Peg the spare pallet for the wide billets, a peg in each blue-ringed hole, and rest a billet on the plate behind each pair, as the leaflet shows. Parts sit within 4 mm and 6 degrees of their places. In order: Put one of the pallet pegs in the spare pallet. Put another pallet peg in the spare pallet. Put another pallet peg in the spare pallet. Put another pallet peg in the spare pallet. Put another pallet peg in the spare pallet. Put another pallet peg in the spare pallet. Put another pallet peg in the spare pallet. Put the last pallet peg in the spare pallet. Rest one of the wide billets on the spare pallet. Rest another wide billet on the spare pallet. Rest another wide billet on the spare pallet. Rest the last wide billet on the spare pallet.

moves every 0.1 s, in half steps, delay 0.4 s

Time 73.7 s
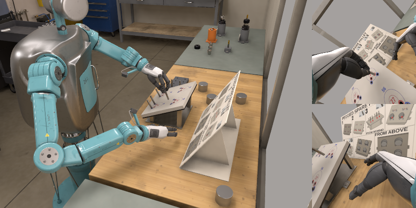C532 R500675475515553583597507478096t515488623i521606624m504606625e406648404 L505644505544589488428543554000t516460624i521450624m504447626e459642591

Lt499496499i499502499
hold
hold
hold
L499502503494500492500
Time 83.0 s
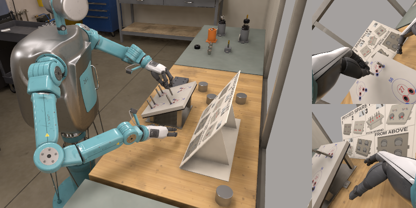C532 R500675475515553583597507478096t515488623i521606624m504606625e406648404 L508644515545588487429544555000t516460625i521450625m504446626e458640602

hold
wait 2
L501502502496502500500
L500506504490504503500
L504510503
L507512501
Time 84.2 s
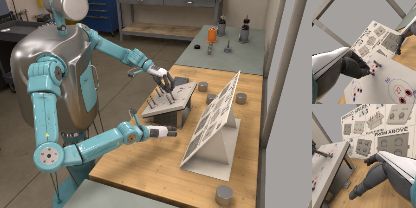C532 R500675475515553583597507478096t515488623i521606624m504606625e406648404 L510648515543588482429546554000t516460625i521450625m504446626e456642604

hold
hold
hold
Lt500498499i500500499m501501499
Lt500504499i500493500m500496499
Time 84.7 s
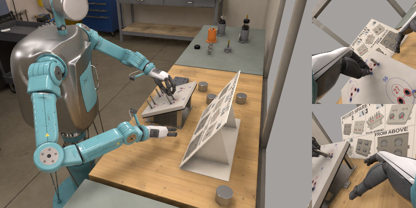C532 R500675475515553583597507478096t515488623i521606624m504606625e406648404 L511651514543588482429546554000t516460625i521450625m504446626e455642604

Lt500508500i500492500m500493500
Lt499509500i500488501m500493500
hold
Lt500503500i500496500
hold
L500496500t500501500i500499500m500499500
L491478505
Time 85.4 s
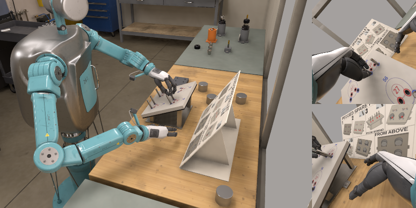C532 R500675475515553583597507478096t515488623i521606624m504606625e406648404 L511651514543588482429546554012t515467624i521440625m504439625e455642604

L479458511500502500500
L463450533501508506500
L451456554504514512500
L445470573504522516500
L442482584505526518500
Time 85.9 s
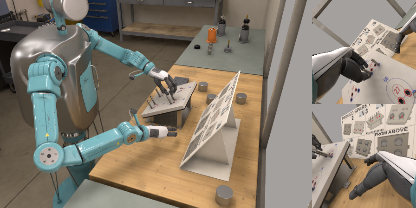C532 R500675475515553583597507478096t515488623i521606624m504606625e406648404 L510648515544588482429546554017t515469624i521437626m504437625e456641605

L440490589505528522500
L441494591505530522500
L441496591505532522500
L438500590506532524500
L437508584506530524500
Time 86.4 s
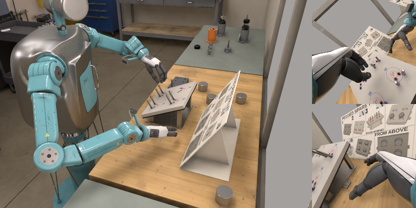C532 R500675475515553583597507478096t515488623i521606624m504606625e406648404 L496640532530593479435536567017t515469624i521437626m504437626e449631626

L436518578504530525500
L434532568503532523500
L433546557505532522500
L433564541505530522500
L435578527505528522500
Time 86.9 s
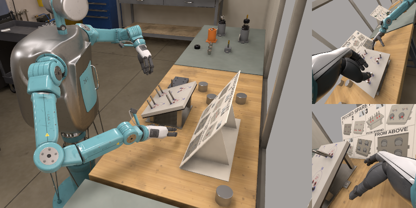C532 R500675475515553583597507478096t515488623i521606624m504606625e406648404 L479640555505598479451521584017t515469624i521437626m504437626e430618647

L438588511506524520500
L443594498504522516500
L447596489503520514500
L452596484505518513500e510540484
L454596481505518513500
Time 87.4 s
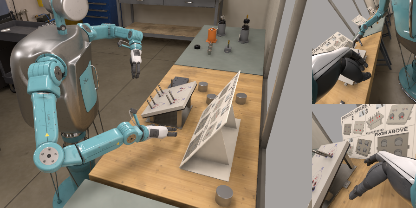C532 R500675475515553583597507478096t515488623i521606624m504606625e406648404 L461656567481597485472510596017t515469624i521437626m504437626e419616652

L458598479504518512500
L460600475503516510500
L465600471503514510500
L470600468502512508500
L476600465502512508500
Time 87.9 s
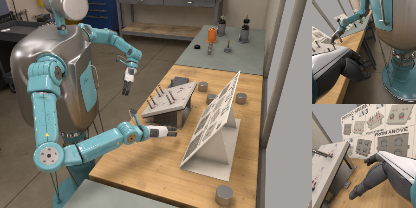C532 R500675475515553583597507478096t515488623i521606624m504606625e406647404 L447682563467594492489504599017t515469624i521437626m504437626e421628647

L480600461504512507500
L481600458503510505500
L484598459503510505500
L483594462501508506500
L483586466502506504500e509542444
